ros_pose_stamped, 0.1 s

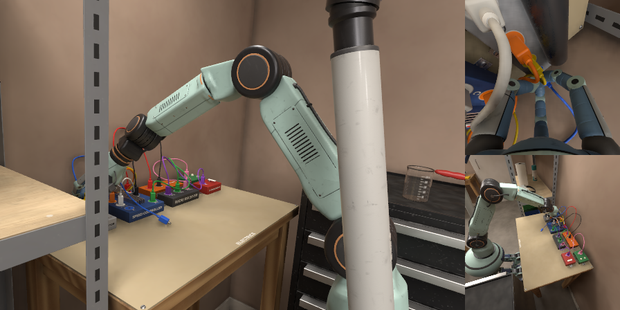R 653 132 60, 59 33 -74, 63 40 67, 2, tips 0 -2 141, 12 2 145, -12 1 146. Base. Camera -112 595 356, 53 -83 -19, -83 -55 8
pose: {position: {x: 0.6532, y: 0.1317, z: 0.0601}, orientation: {x: 0.457, y: 0.814, z: 0.307, w: 0.188}}
gripper: {position: 0.0016}
thumb: {thumb_x: 0.0000, thumb_y: -0.0020, thumb_z: 0.1414}
index: {index_x: 0.0121, index_y: 0.0018, index_z: 0.1453}
middle: {middle_x: -0.0120, middle_y: 0.0012, middle_z: 0.1456}
base: {forward: 0.0000, left: 0.0000, turn_left: 0.000}

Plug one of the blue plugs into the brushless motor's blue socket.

pose: {position: {x: 0.6542, y: 0.1326, z: 0.0536}, orientation: {x: 0.457, y: 0.814, z: 0.307, w: 0.187}}
gripper: {position: 0.0000}
thumb: {thumb_x: 0.0000, thumb_y: 0.0011, thumb_z: 0.1394}
index: {index_x: -0.0078, index_y: -0.0044, index_z: 0.1341}
middle: {middle_x: 0.0090, middle_y: -0.0049, middle_z: 0.1345}
base: {forward: -0.0001, left: 0.0001, turn_left: 0.000}
